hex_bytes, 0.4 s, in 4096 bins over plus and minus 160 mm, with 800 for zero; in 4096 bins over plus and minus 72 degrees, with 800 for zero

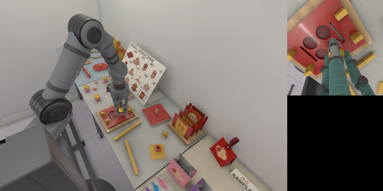R -101 694 577, 0 100 0, 77 0 64, 33. Base. Camera 1505, 4 70 72, 100 -5 0

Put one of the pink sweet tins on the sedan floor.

8018028698087F2802C28800800800
